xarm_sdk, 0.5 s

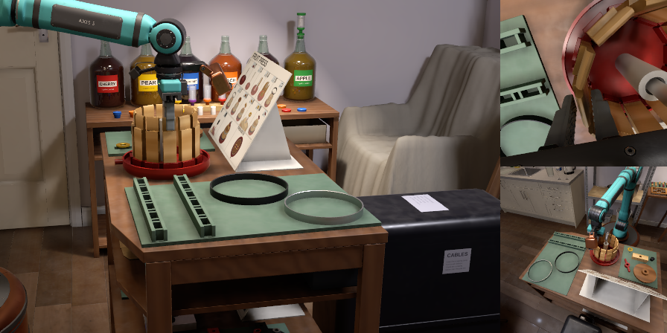R 666 -266 143, -1 0 -100, 17 99 0, 20. Camera 155 -1996 594, 37 88 -30, 92 -39 1
arm.set_servo_cartesian([665.8, -266.0, 143.4, -179.8, -0.4, 170.3])
arm.set_gripper_position(152)

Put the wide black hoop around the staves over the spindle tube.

arm.set_servo_cartesian([667.2, -267.8, 188.6, -179.8, -0.4, 170.3])
